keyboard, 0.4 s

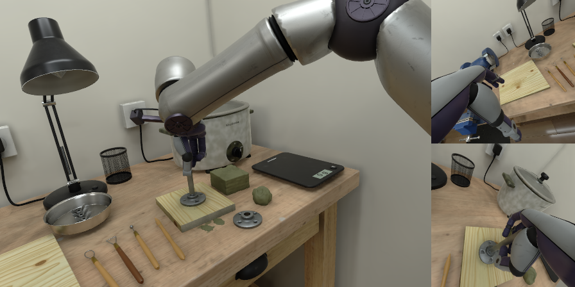R -87 258 613, -1 100 -2, 4 2 100, 3, tips 17 33 113, 25 69 114, 5 36 102, -11 31 87. L -274 87 179, 0 100 0, 80 0 -60, 106, tips 17 12 136, 28 -115 137, 6 -116 138, -18 -116 134. Camera 1229, -3 30 95, 99 10 0

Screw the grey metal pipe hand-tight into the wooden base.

R> r15 z13 thumb 0 -7 2 index 1 9 0 middle 0 0 1 ring 0 1 1
